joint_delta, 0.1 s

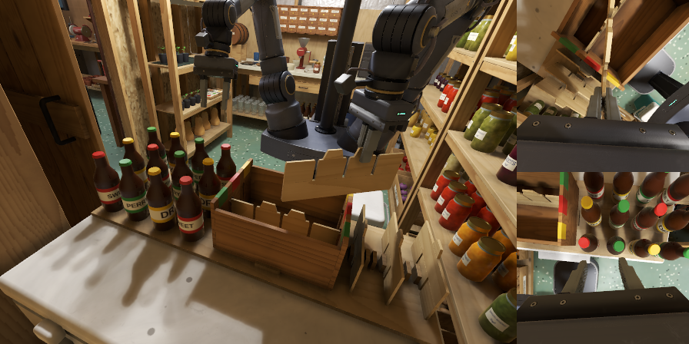R joints 15 -7 10 115 -17 54 -10, 382 -289 289, 29 5 -95, 17 -98 0, 49. L joints -20 28 0 85 -20 75 -29, 481 118 273, 0 1 -100, -83 -56 -1, 4. Torso joints 582. Base. Camera 979 63 500, -80 -28 -53, -36 93 5

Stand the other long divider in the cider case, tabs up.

L485534547481489502387496 B500500500
